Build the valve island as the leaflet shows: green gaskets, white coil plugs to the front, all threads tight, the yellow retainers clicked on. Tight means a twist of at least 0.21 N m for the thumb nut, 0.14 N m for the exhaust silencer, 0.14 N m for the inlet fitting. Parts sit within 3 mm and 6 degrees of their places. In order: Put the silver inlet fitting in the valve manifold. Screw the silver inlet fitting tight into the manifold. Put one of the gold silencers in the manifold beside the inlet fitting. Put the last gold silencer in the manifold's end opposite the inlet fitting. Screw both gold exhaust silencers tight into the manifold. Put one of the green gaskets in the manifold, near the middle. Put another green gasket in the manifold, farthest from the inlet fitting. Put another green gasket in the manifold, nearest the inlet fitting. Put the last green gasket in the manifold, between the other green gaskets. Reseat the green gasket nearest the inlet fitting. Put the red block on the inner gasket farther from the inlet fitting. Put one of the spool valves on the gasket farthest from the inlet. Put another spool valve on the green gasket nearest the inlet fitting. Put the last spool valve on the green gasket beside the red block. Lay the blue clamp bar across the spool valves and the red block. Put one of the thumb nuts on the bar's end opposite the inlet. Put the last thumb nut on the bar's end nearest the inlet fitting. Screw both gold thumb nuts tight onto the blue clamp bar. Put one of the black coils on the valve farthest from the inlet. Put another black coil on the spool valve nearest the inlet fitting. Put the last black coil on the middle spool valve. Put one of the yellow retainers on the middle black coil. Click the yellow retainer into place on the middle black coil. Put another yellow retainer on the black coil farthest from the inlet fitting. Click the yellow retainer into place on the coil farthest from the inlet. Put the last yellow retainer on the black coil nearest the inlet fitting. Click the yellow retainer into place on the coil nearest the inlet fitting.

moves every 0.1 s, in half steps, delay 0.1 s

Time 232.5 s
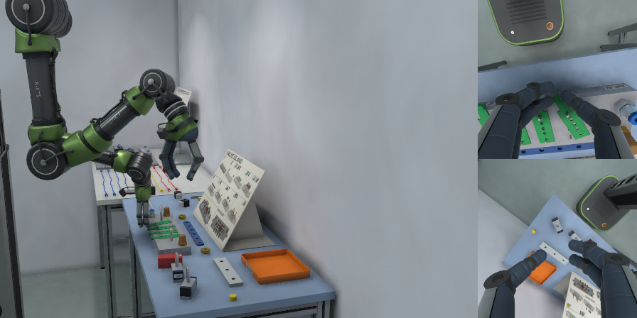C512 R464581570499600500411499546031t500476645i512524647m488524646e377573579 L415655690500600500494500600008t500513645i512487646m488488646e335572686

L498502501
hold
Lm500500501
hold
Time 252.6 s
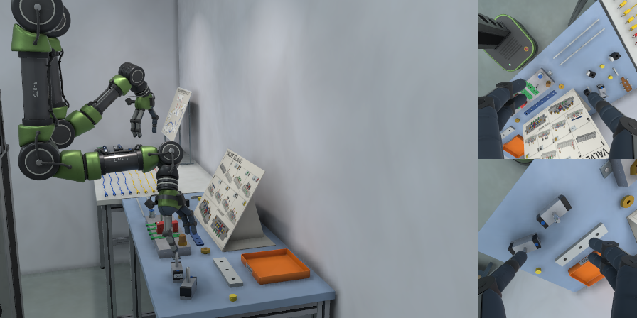C512 R462635589523597505528489595087t500448645i512552647m488552647e372573578 L409580742500600500547500589087t500553646i512449647m488449647e343573685

R527536420488476530500
R518542446493484530500
R509536473495492522500
R504526489498496514500
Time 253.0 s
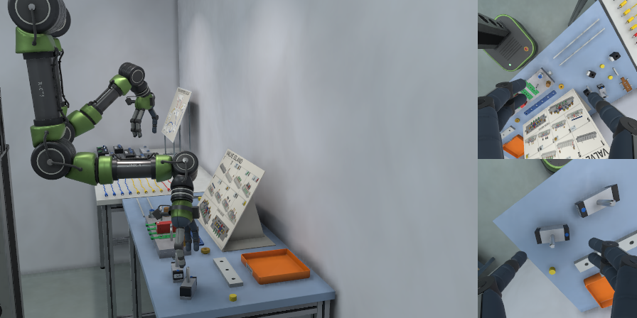C512 R465641575504600501515499599087t500448645i512552647m488552647e382573580 L409580742500600500547500589087t500553646i512449647m488449647e343573685

hold
R499504498
hold
hold
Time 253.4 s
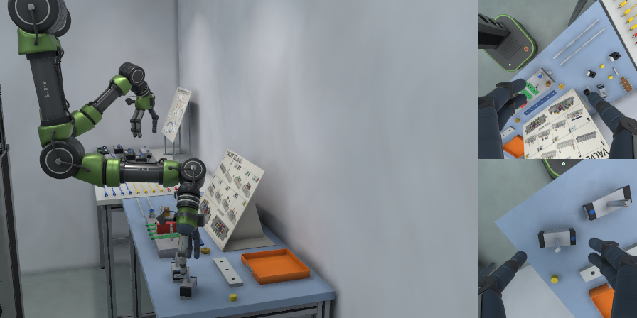C512 R466643574500600500514500599087t500448645i512552647m488552647e384572580 L409580742500600500547500589087t500553646i512449647m488449647e343573685

hold
R498510501
R497520499
R496538500
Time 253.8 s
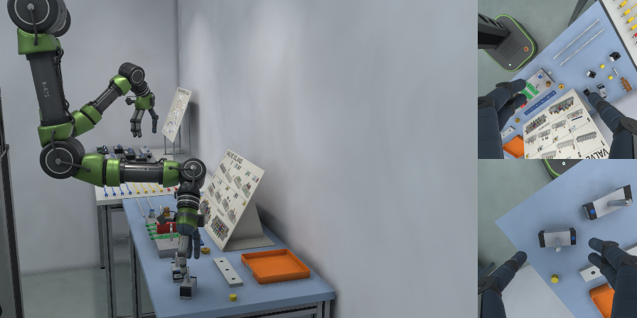C512 R466644574500600500514500599087t500448645i512552647m488552647e384572581 L409580742500600500547500589087t500553646i512449647m488449647e343573685

R496550500
R496560502
R498560501
R497550499
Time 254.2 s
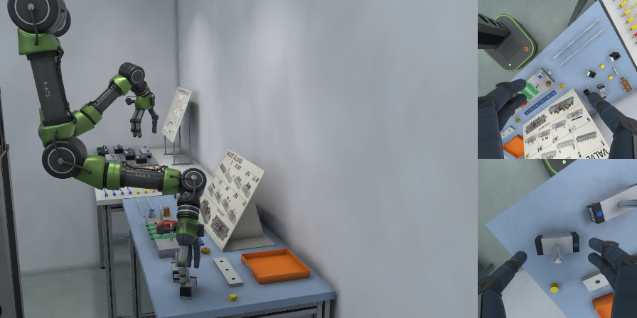C512 R465653575500600500514500599087t500448645i512552647m488552647e386572581 L409580742500600500547500589087t500553646i512449647m488449647e343573685

R497536499500500500500
R497520499
hold
hold
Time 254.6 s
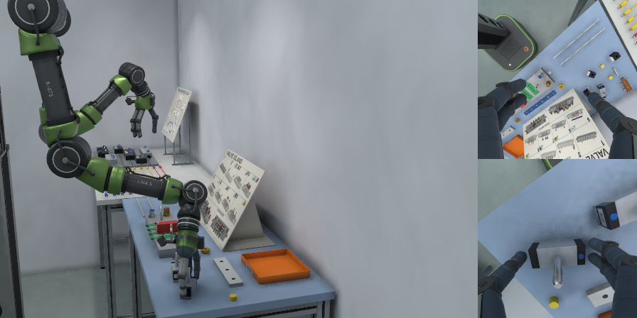C512 R465659574500600500514500599087t500448645i512552647m488552647e388572581 L409580742500600500547500589087t500553646i512449647m488449647e343573685

hold
Rt500504500i500496500m500496500
Rt500505500m500495500
Rt500505500i500495500m500495500
Rt500505500i500495500m500495500
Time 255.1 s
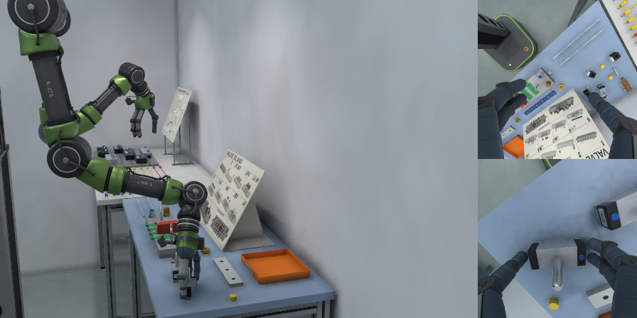C512 R465659575500600500514500599080t500451645i512549647m488548647e388572581 L409580742500600500547500589087t500553646i512449647m488449647e343573685

Rt500505500i500495500m500495500
Rt500505500i500495500m500495500
Rt500505500i500495500m500495500
Rt500501500i500499500m500499500
Rt500507500i500495500m500495500
Rt500514498i500490499m500490499
Rt500518498i500487499m500486499
R497490499i500487499
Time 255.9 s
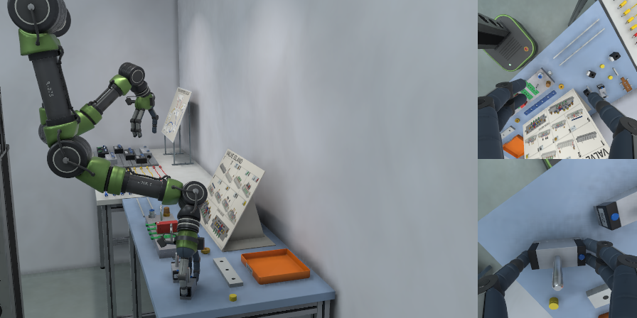C512 R465659574500600500514500599069t500457645i512543647m488543647e388572581 L409580742500600500547500589087t500553646i512449647m488449647e343573685

R498476501t500518498i500485499m500485499
R497452504500498500500
R496430511500492500500
R490408530500480500500
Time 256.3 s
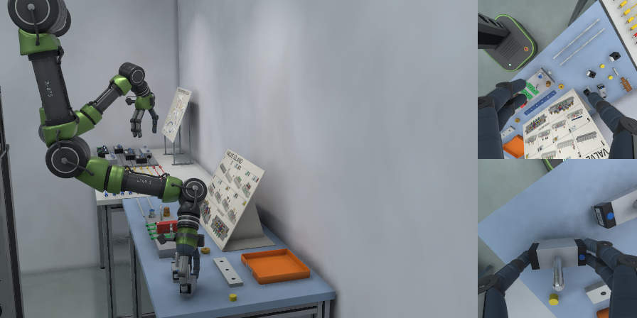C512 R465655575500600500513500599069t500457645i512543647m488543647e385572581 L409580742500600500547500589087t500553646i512449647m488449647e343573685

R482396554500464500500
R471392586500444500500
R462398613500426500500
R456414636500412500500
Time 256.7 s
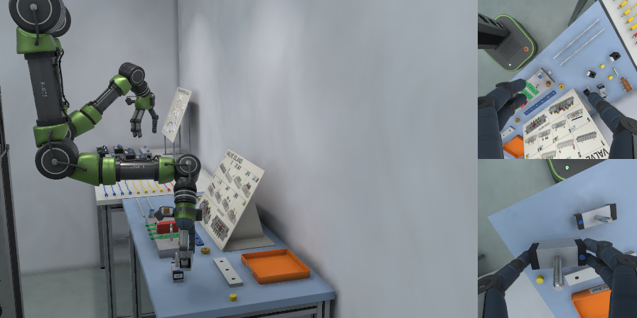C512 R462637585500600500489500599069t500457645i512543647m488543647e376573580 L409580742500600500547500589087t500553646i512449647m488449647e343573685

R453434648500404500500
R452458656500400500500
R451478658501398502500
R451492658501396502500
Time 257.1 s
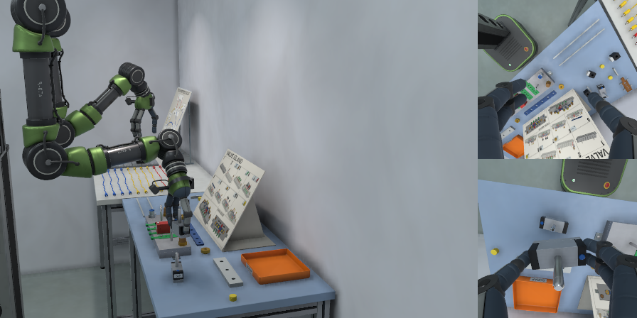C512 R455626611500600499437501578069t500457645i512543647m488543647e372573577 L409580742500600500547500589087t500553646i512449647m488449647e343573685

R451500658503396501500
R450506659503396501500
R451516656503398501500
R452532647503406501500
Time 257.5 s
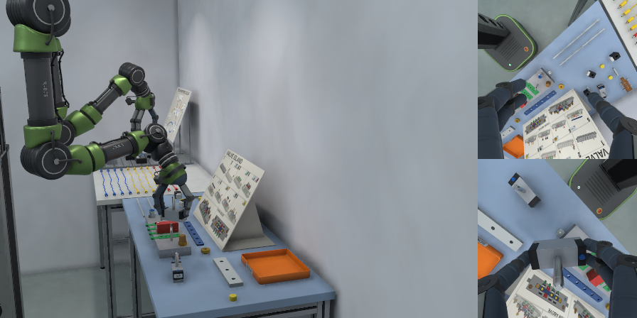C512 R447626639500600498404501527069t500457645i512543647m488543647e375573579 L409580742500600500547500589087t500553646i512449647m488449647e343573685

R459548632503416501500
R467566604503432501500
R477576574503450501500
R486576543503470501500
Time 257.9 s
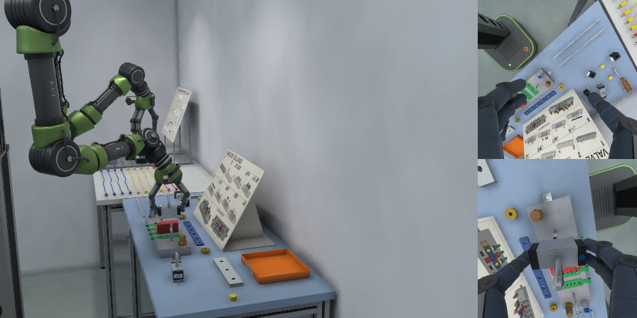C512 R441635661500600498402500479069t500457645i512543647m488543647e379573585 L409581742500600500547500589087t500553646i512449647m488449647e343573685

R492566520
R496548506
R497530499
R499516498503500501500
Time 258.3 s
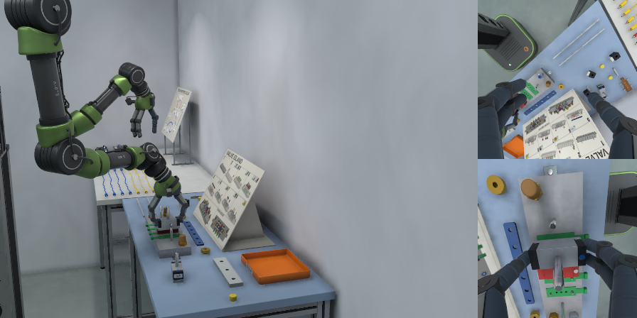C512 R440646665500600499405500470069t500457645i512543647m488543647e380572587 L409581742500600500547500589087t500553646i512449647m488449647e343573685

hold
hold
hold
hold
R501500497
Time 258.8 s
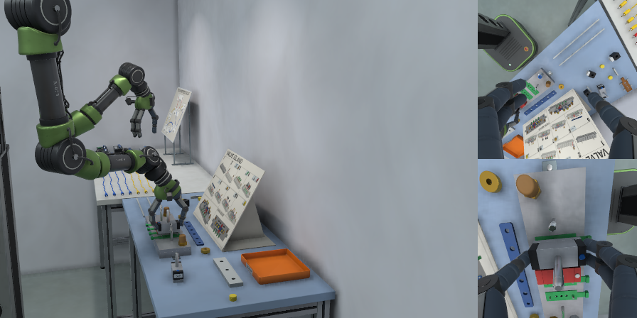C512 R440647665500600500405500470069t500457645i512543647m488543647e380572587 L409581742500600500547500589087t500553646i512449647m488449647e343573685

R504502498502502499500
R504504498
R502506499
R501506497
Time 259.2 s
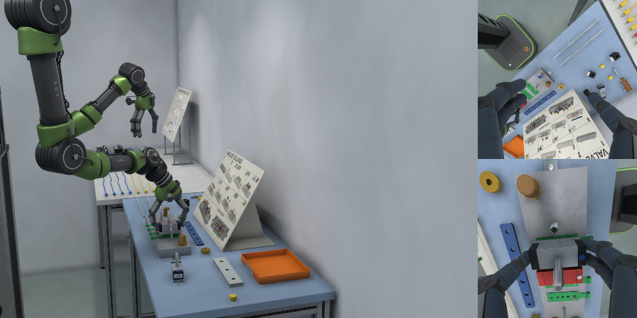C512 R441648665500600500404500470069t500457645i512543647m488543647e380572587 L409581742500600500547500589087t500553646i512449647m488449647e343573685

R499506498
R499506498
R497506499
R499506498
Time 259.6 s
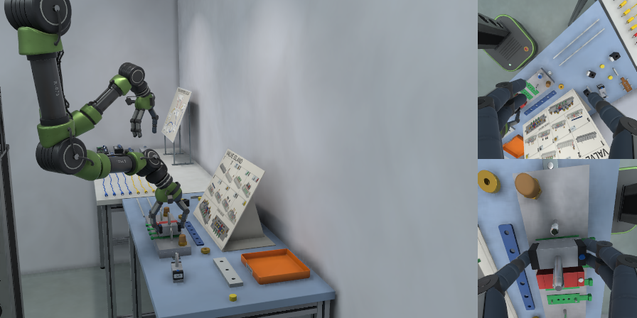C512 R441650665500600500404500471069t500457645i512543647m488543647e380572588 L409581742500600500547500589087t500553646i512449647m488449647e343573685

R499506498
R499506498
R499506498
R499506498
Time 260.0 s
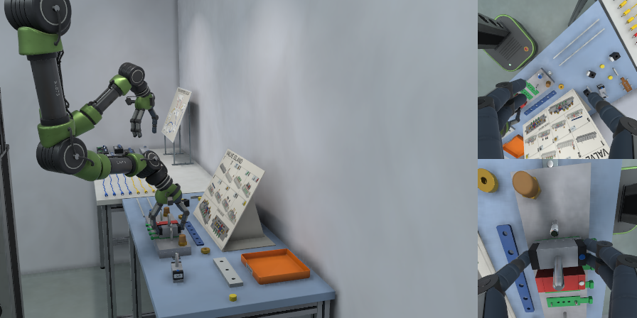C512 R441651665500600500404500470069t500458645i512543647m488543647e380572588 L409581742500600500547500589087t500553646i512449647m488449647e343573685

R499504498
hold
hold
R499498498
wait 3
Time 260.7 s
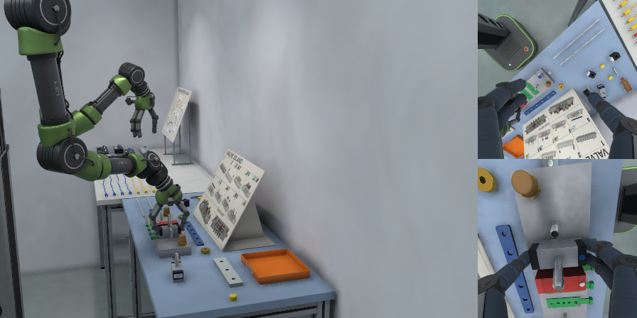C512 R441651665500600500404500470069t500458645i512543647m488543647e381572588 L409581742500600500547500589087t500553646i512449647m488449647e343573685

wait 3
R499498498500500500500
R499500498t500512499i500489499m500489499
R499502498t500504500i500497500m500497500
Rt500499500i500501500m500501500
Rt500498500i500502500m500502500
Rt500497500i500503500m500503500
R497502499t500495500i500504500m500504500
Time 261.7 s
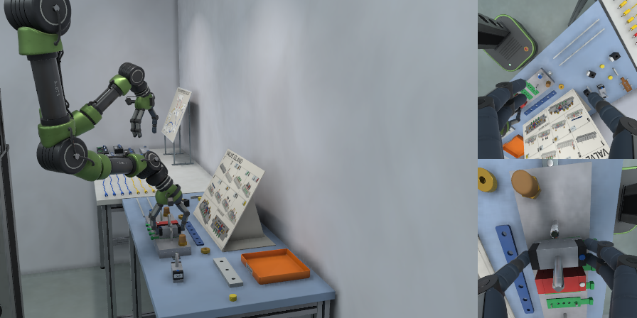C512 R441652665500600500404500470073t500455645i512545647m488545647e381572588 L409581742500600500547500589087t500553646i512449647m488449647e343573685

Rt500491500i500507500m500507500
Rt500493500i500505500m500505500
R499498498t500496500
hold
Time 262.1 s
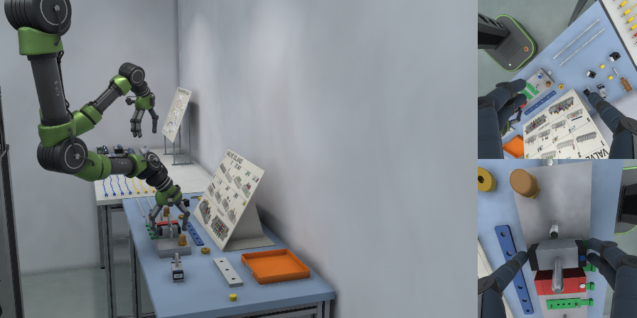C512 R441652665500600500404500470087t500447645i512551647m488551647e381572588 L409581742500600500547500589087t500553646i512449647m488449647e343573685

R499496498
R499490498
R499476498
R499456498
R498434496
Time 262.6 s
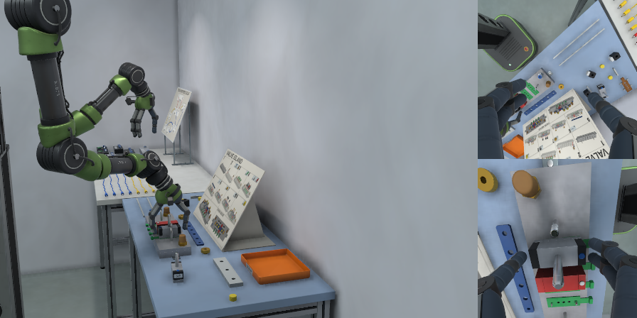C512 R441650665500600500404500470087t500447645i512551647m488551647e380572588 L409581742500600500547500589087t500553646i512449647m488449647e343573685

R498414496
R496400497
R499392498
R497394499
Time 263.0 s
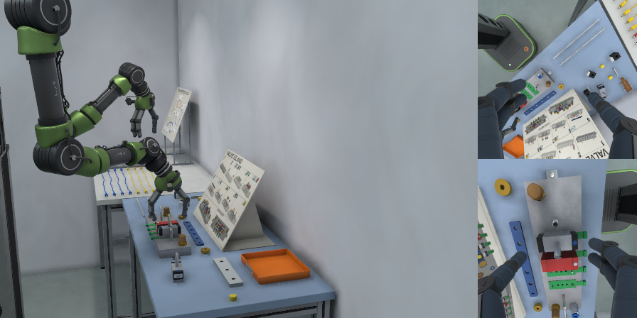C512 R441635664500600501404500470087t500447645i512551647m488551647e379573585 L409581742500600500547500589087t500553646i512449647m488449647e343573685

R499402498
R499416498
R499438498
R499460498
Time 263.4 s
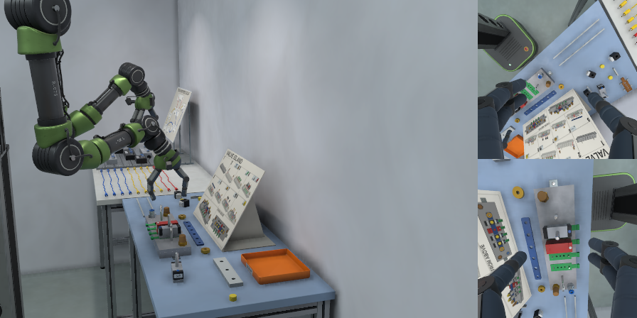C512 R441618664500600500404500470087t500447645i512551647m488551647e379572586 L409581742500600500547500589087t500553646i512449647m488449647e343573685

R497480499
hold
R499496498
R499498498
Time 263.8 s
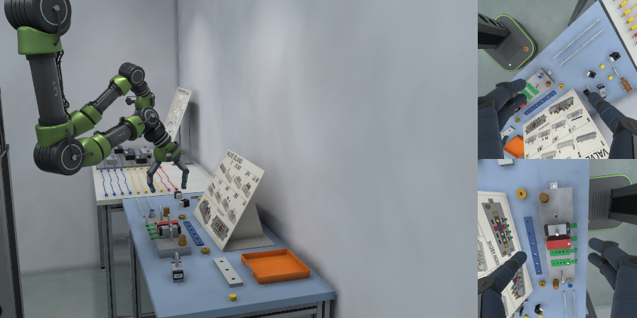C512 R441615664500600500404500470087t500447645i512551647m488551647e379572586 L409581742500600500547500589087t500553646i512449647m488449647e343573685

hold
L499500498
R499508498e500510500 L499508498e500510500
R499524498e500524500 L499522498e500524500
R499542498e500540500 L496540497e499540498
R499556498e500548500 L496556497e496548496
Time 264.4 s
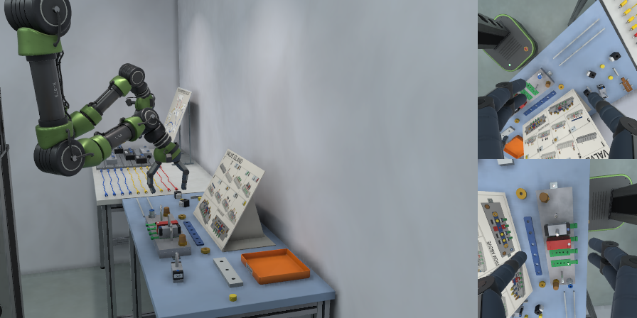C512 R441617665500600500404500470087t500447645i512551647m488551647e379576586 L409583742500600500547500589087t500553646i512449647m488449647e342576685

R499560498e499552498 L499562498e494552496
R499556498e499552498 L499556498e496552497
R497550499e500552500 L499550498e500552500
R497548499e500552500 L496548497e500552500
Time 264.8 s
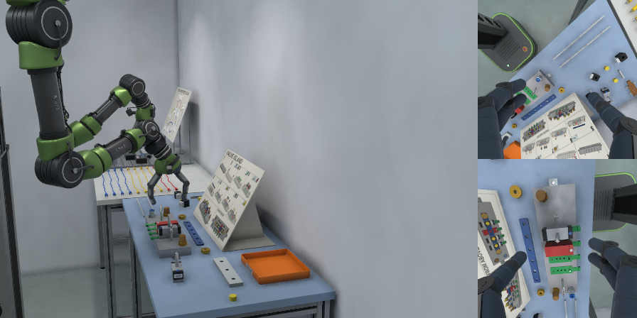C512 R441627665500600500404500470087t500447645i512551647m488551647e379585586 L409593742500600500547500589087t500553646i512449647m488449647e342585684

R497550499e500552500 L499550498e500552500
R499550498e500552500 L499548498e500552500
R499548498e500552500 L499546498e503552501
R499540498e501552502 L499538498e507552505
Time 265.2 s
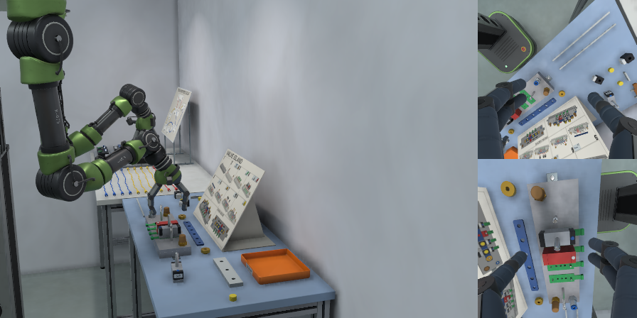C512 R440636665500600500404500470087t500447645i512551647m488551647e379594586 L409602742500600500547500589087t500553646i512449647m488449647e342594684

R499524498e501538502 L499524498e507538505
hold
hold
L496500497
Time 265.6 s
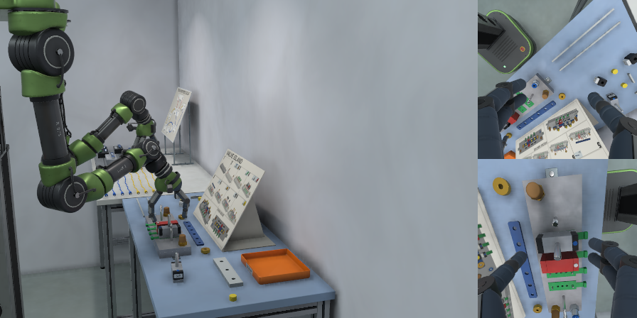C512 R441641665500600500404500470087t500447645i512551647m488551647e379598586 L410606742500600500547500589087t500553646i512449647m488449647e343599685

hold
hold
R499490494502508499500
R501480488505518497500
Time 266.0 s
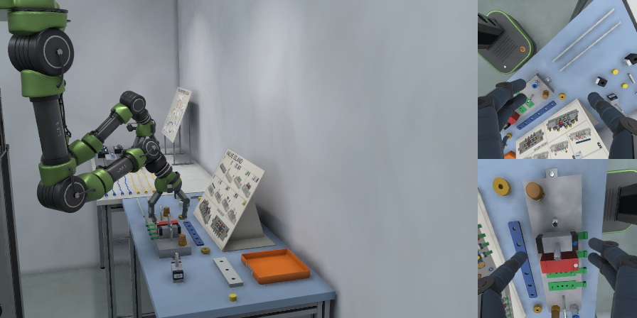C512 R441641665500600500404500471087t500447645i512551647m488551647e379598586 L409607742500600500547500589087t500553646i512449647m488449647e343599685

R501466479508538494500
R504460471513556494500
R505466462518576491500
R508478454525592492500
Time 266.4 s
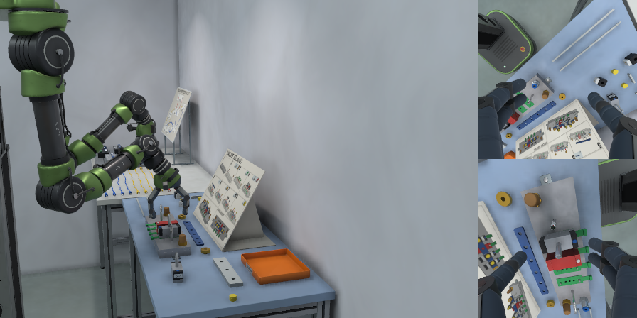C512 R441635661504600506400504495087t500447645i512551647m488551647e378599584 L409607742500600500547500589087t500553646i512449647m488449647e343599685

R507492447530602492500
R509496446533604495500
R509500446538604495500
R510500448541604497500
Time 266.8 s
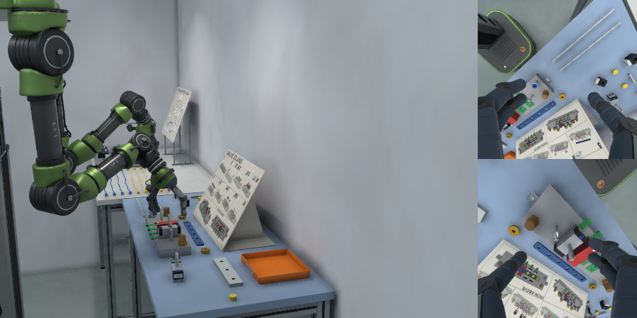C512 R443633653515597518415503553087t500447645i512551647m488551647e375599579 L409607742500600500547500589087t500553646i512449647m488449647e343599685

R507502447547602499500
R507500447551600499500
R506502445555598502500
R509500446556596505500
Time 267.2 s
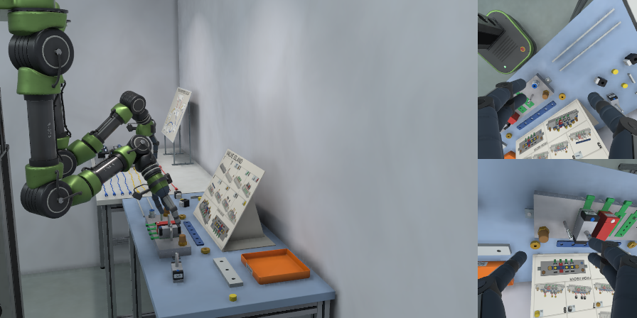C512 R445633644532589531461482590087t500447645i512551647m488551647e370598573 L409607742500600500547500589087t500553646i512449647m488449647e343599685

R510500448555594511500
R510500448555592515500
R508500449553590521500
R508500449553588525500
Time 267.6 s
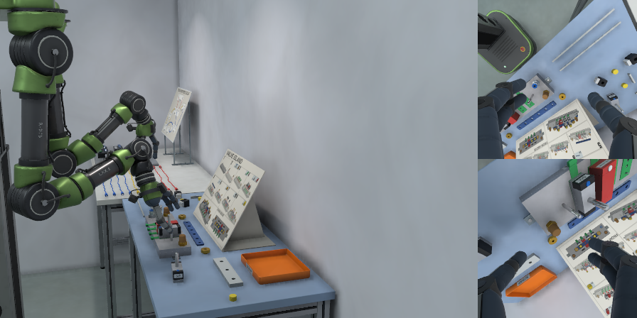C512 R447633635547580537515451586087t500447645i512551647m488551647e364597568 L409607742500600500547500589087t500553646i512449647m488449647e343599685

R509500451552588528500
R511500450550586529500
R511500450547586532500
R511498450546586533500
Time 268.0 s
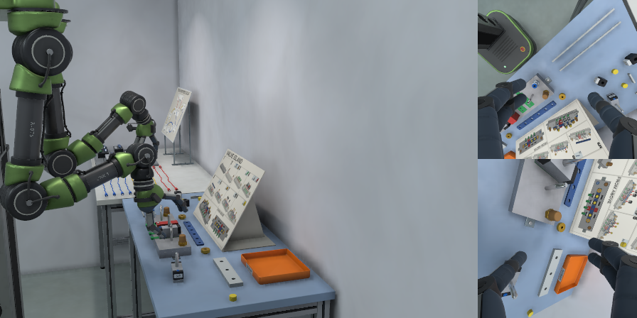C512 R449633627554577535561436546087t500447645i512551647m488551647e358597569 L409607742500600500547500589087t500553646i512449647m488449647e343599685

R511498450545588536500
R511498450545588536500
R511498450541588538500
R511498450539590539500
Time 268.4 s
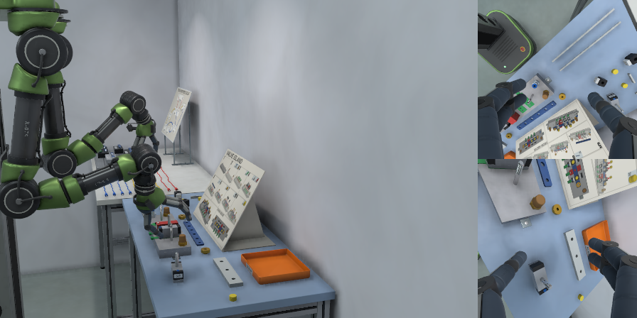C512 R451633618554580528584447489087t500447645i512551647m488551647e355596573 L409607742500600500547500589087t500553646i512449647m488449647e343599685

R512498452536592540500
R512498452532594542500
R512500452528594547500
R512502452522594549500
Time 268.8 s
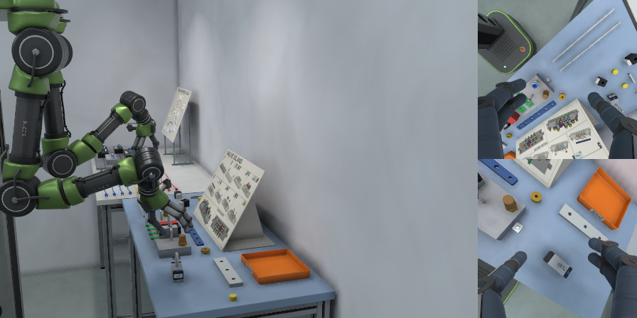C512 R453633609546587517572475435087t500447645i512551647m488551647e356597577 L409607742500600500547500589087t500553646i512449647m488449647e343599685

R512512456514588551500
R511524463506578553500
R509538473496560551500
R509544482493542548500
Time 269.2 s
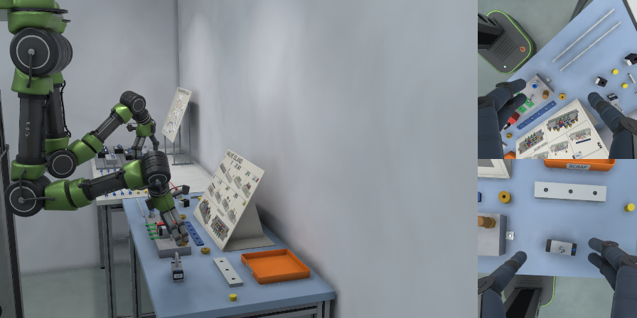C512 R454636602523597507534499406087t500447645i512551647m488551647e364598579 L409607742500600500547500589087t500553646i512449647m488449647e343599685

R504540491490522538500
R503528496493510526500
R499516498496502513500
hold
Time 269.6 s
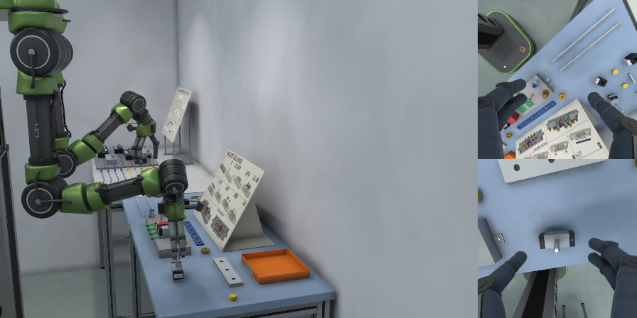C512 R455643600501600501520500402087t500447645i512551647m488551647e372599579 L409607742500600500547500589087t500553646i512449647m488449647e343599685

R497500499
R497498499500500500500
hold
R498500501
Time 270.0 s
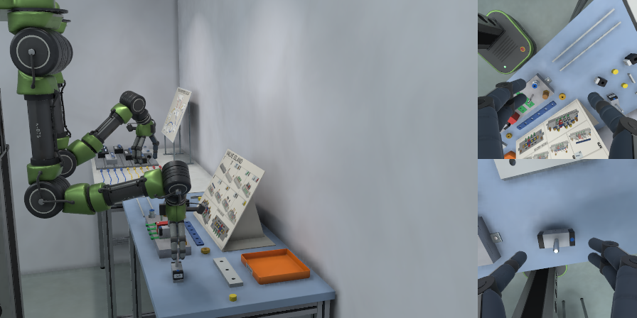C512 R455643600500600500520500402087t500447645i512551647m488551647e373599579 L409607742500600500547500589087t500553646i512449647m488449647e343599685

R498510501
R498520501
R497538499
R496550502
R496560502
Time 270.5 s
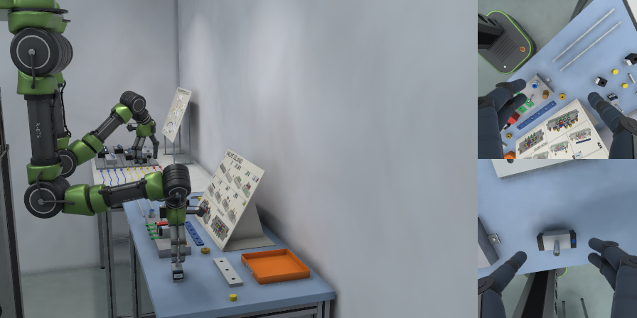C512 R455648600500600500520500402087t500447645i512551647m488551647e372599579 L409607742500600500547500589087t500553646i512449647m488449647e343599685

R498560501
R499550498
R499536498
R497520499
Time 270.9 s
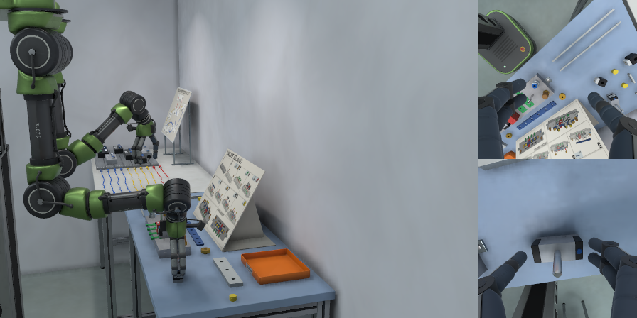C512 R455658600500600500520500402087t500447645i512551647m488551647e372599579 L409607742500600500547500589087t500553646i512449647m488449647e343599685

hold
hold
hold
R500498500t500504500i500496500m500496500
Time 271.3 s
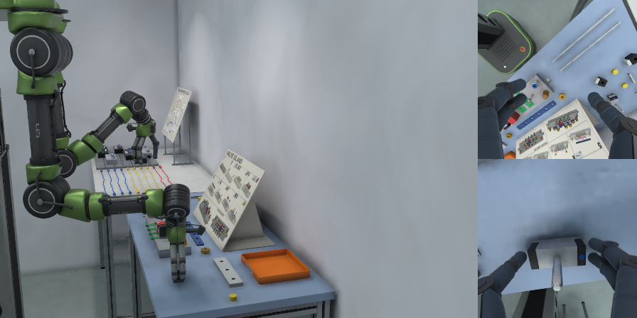C512 R454660600500600500520500402087t500447645i512551647m488551647e372599579 L409607742500600500547500589087t500553646i512449647m488449647e343599685

Rt500505500m500495500
Rt500505500i500496500
Rt500505500i500495500m500495500
Rt500505500m500495500
Rt500505500i500495500m500495500
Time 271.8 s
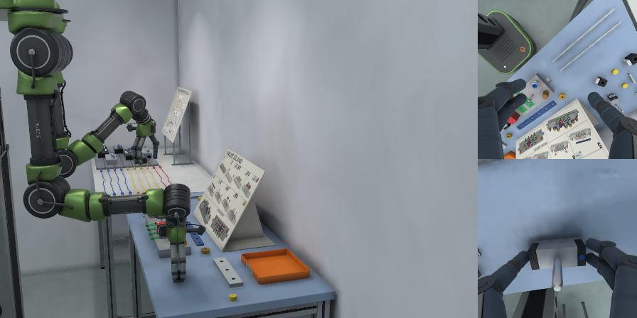C512 R455659600500600500520500402075t500453645i512546647m488546647e372599579 L409607742500600500547500589087t500553646i512449647m488449647e343599685

Rt500505500i500495500m500495500
Rt500500501i500495500m500500499
Rt500504500i500498500m500497500
Rt500511499i500493500m500492500
Rt500518497i500489499m500487499
Rt500518497i500487499m500487499
R497498499t500518497i500486498m500485498
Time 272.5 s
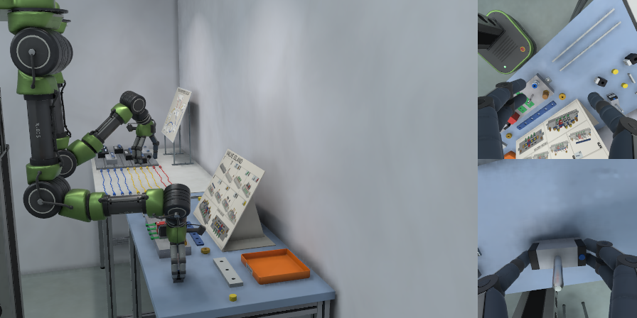C512 R455659600500600500520500402069t500458645i512543647m488543647e372599579 L409607742500600500547500589087t500553646i512449647m488449647e343599685

R497488499499500498500
R497476499502498495500
R498452501504496482500
R497430504508492471500
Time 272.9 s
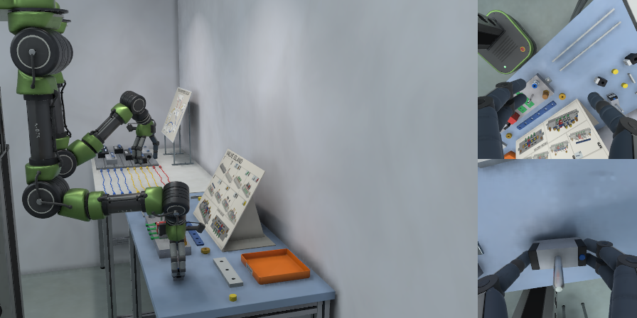C512 R455656600504600501521500402068t500458645i512543647m488543646e370599579 L409607742500600500547500589087t500553646i512449647m488449647e343599685

R496408515509480460500
R497398530508462454500
R500408549505438451500
R503426565497420450500
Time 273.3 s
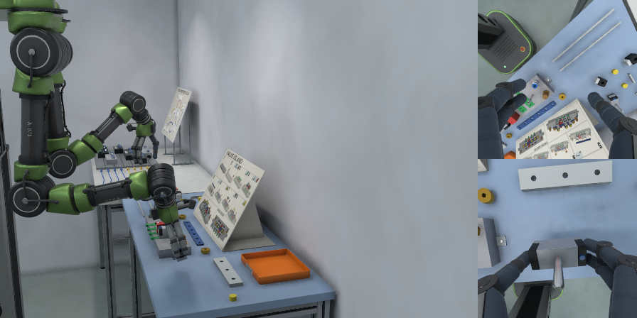C512 R455640605529595509540496408068t500458645i512543647m488543646e361598578 L409607742500600500547500589087t500553646i512449647m488449647e343599685

R506452575489408452500
R504472581482402455500
R503488581478402455500
R498496581473402455500
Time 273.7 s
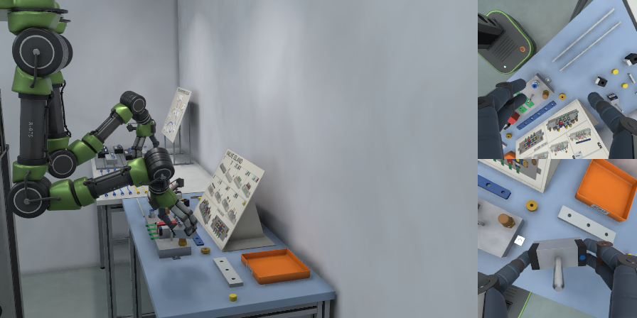C512 R457633619546586522579472445068t500458645i512543647m488543646e363598576 L409607742500600500547500589087t500553646i512449647m488449647e343599685

R495500580471404454500
R493500580467406456500
R491498580466408459500
R490498579462410461500
